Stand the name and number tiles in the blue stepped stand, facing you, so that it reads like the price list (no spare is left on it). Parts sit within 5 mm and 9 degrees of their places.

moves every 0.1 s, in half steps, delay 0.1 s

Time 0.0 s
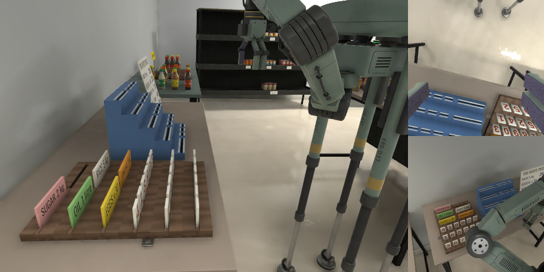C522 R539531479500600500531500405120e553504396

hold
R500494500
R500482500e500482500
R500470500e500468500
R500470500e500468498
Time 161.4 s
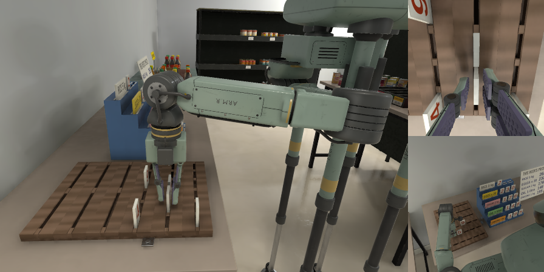C522 R479591378500600500600500505016e568536362

hold
hold
hold
hold
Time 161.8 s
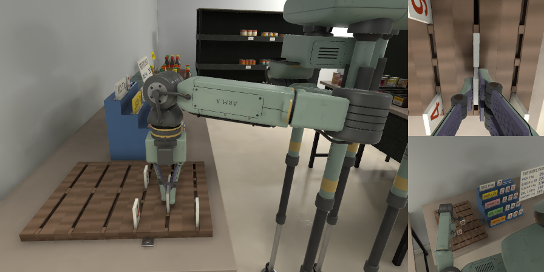C522 R479591378500600500600500505006e568536362

hold
hold
R500474500
R500446500
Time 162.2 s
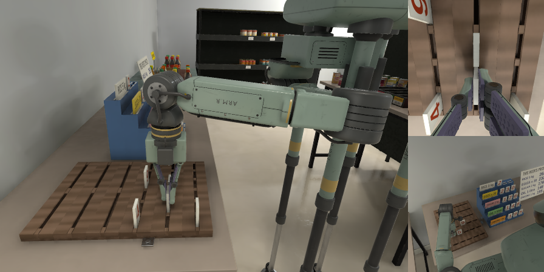C522 R479591378500600500600500505005e568536362

R500416502
R496400508
R488396529
R479402553
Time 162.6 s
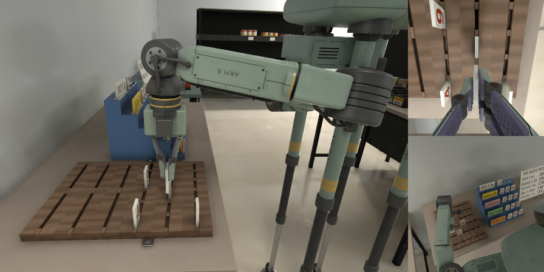C522 R479573379500600500600500505005e567528363

R470420574
R465436588
R459446596
R457454600
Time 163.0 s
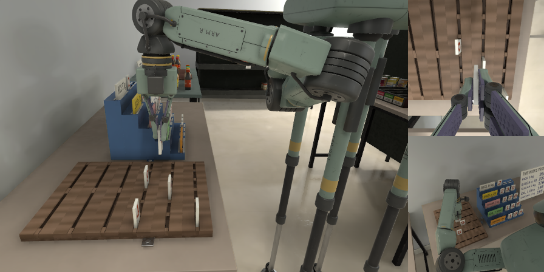C522 R472557395500600500600500505005e557517366

R459458602
R460460604
R458460604
R458462604
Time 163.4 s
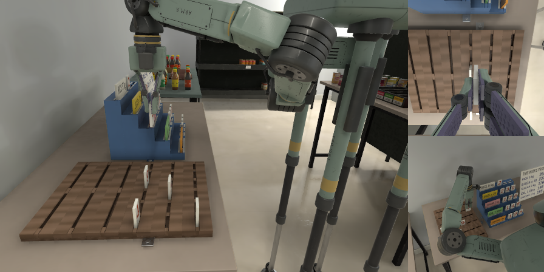C522 R464548416500600500600500505005e542509373

R458462604e414488545
R457464602e415494549
R457462602
R458460604
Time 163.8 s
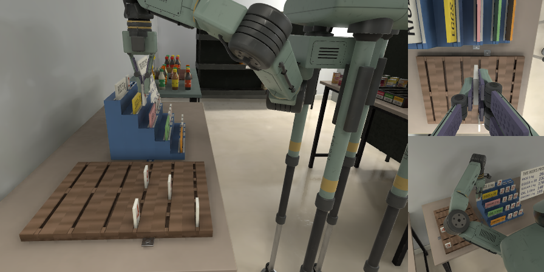C522 R455540438501600500600499505005e525505383

R458460604e420494570
R459464602e420502574
R458464604
R458462604
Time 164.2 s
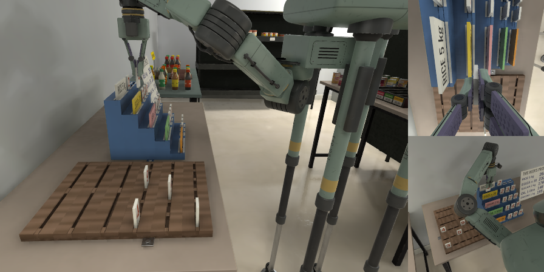C522 R446532459501600500600499505005e508502398

R458460604
R457464602
R457470602
R458480606
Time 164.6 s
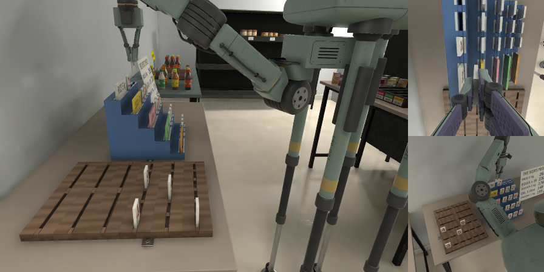C522 R437524481501600500600499505005e497498420

R459508602
R463536588
R475564555
R487576521
